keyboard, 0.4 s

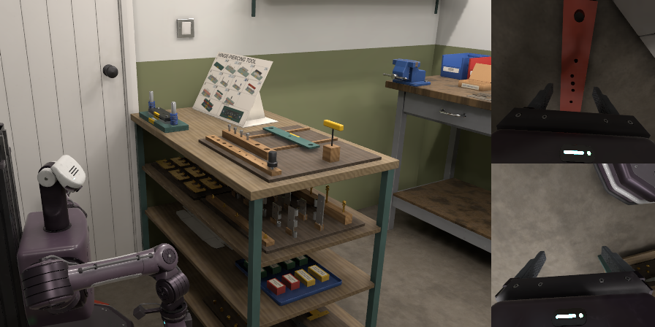R -175 914 1086, 0 100 0, -29 0 96, 110. L -750 1307 1964, 0 100 0, 40 0 92, 78. Base. Camera 1361, 0 33 95, 100 -1 0

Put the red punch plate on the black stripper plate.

L> f15
